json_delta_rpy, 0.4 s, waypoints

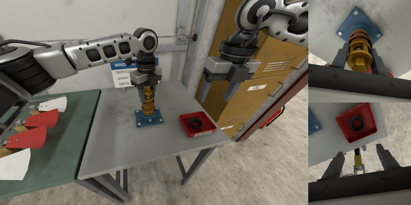R 382 -209 191, 0 0 -100, 0 -100 0, 70. L 472 11 129, 0 0 -100, 64 -77 0, 44. Base. Head -2 40. Camera 125 -3 395, 76 -3 -65, -4 -100 0

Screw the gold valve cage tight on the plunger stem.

{"right": {"position": {"x": 0.0, "y": 0.1, "z": -0.7}, "rotation": {"roll": 0.0, "pitch": -0.4, "yaw": 0.0}}, "left": {"position": {"x": -0.1, "y": 0.9, "z": 0.1}, "rotation": {"roll": 0.0, "pitch": -0.1, "yaw": -52.3}, "grip": 0.31}, "base": {"forward": -0.3, "left": 0.1, "turn_left": 0.0}, "head": {"pan": -0.2, "tilt": -0.4}}
